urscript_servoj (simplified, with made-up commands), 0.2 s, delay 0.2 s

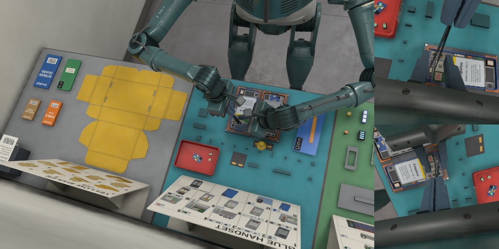R joints 72 33 -67 106 -98 92 -16, 444 -66 154, 4 26 -97, 100 -10 2, 1. L joints 56 28 -68 94 90 -60 -44, 448 -39 76, -6 -71 -70, -100 10 -1, 26. Torso joints 376. Base. Camera 830 98 1178, -28 -27 -92, -24 95 -20
right: servoj([1.2548, 0.5691, -1.1682, 1.8453, -1.7184, 1.5985, -0.2740])
right: rq_move(253)
left: servoj([0.9806, 0.4803, -1.1850, 1.6345, 1.5652, -1.0514, -0.7616])
left: rq_move(194)
set_torso([0.376])
set_base([0.000, 0.000, 0.0000])

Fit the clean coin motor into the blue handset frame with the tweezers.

right: servoj([1.2876, 0.4522, -1.1809, 1.9500, -1.7038, 1.6396, -0.0793])
right: rq_move(255)
left: servoj([0.9241, 0.7055, -1.1462, 1.9338, 1.5547, -1.0422, -0.6492])
set_base([0.000, 0.000, 0.0001])
